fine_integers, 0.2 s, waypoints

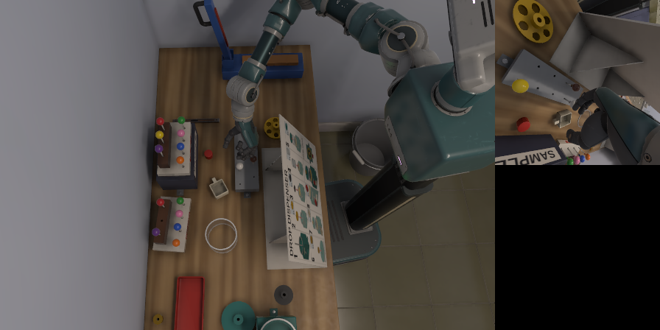R 462 -173 137, 65 24 -72, -70 55 -45, 39, tips 15 20 124, 24 74 126, 6 74 125, -10 41 66, -21 39 59. Camera 514 282 1268, -7 -33 -94, -98 19 1
46197,-17300,13733,-12123,20519,-1744,3876,1515,1992,12420,2402,7360,12558,624,7377,12540,-972,4055,6583,-2142,3914,5939

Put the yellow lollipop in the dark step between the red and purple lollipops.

43102,-22079,12960,-12815,20261,-1716,3908,1527,2001,12422,2400,7366,12556,622,7383,12536,-976,4034,6528,-2123,3925,5943
